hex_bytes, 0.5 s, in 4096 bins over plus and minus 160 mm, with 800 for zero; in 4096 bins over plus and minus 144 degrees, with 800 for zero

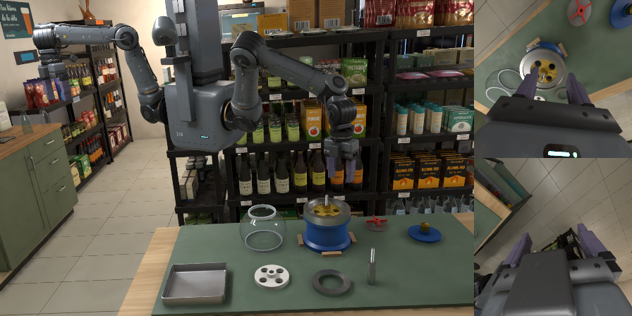R -689 207 1390, 0 100 0, -85 0 52, 94. L 297 477 1091, 1 100 0, 71 0 -70, 55. Base. Camera 716, -2 34 94, 100 7 0

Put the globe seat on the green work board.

8008008008008008000005D6709AA38008008006A3800800800
